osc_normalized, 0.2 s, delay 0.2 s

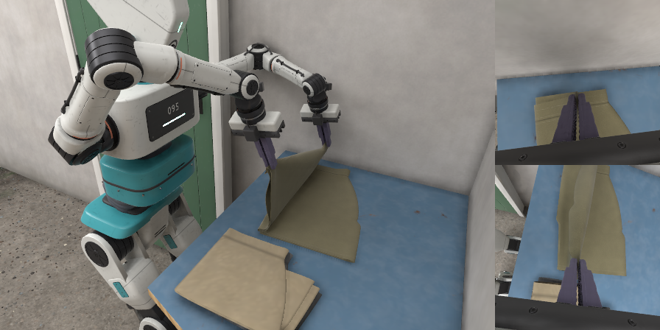R 415 66 1033, 16 34 -93, 99 -1 17, 4. L 457 492 919, 16 34 -93, 99 0 17, 5. Base. Camera 758 -747 1533, -39 77 -50, 89 46 1

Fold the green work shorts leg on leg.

[0.036, -0.001, -0.008, 0.000, 0.000, 0.000, 1.00, 0.009, -0.004, -0.007, 0.005, 0.022, 0.000, 0.94, 0.000, 0.000, 0.000]
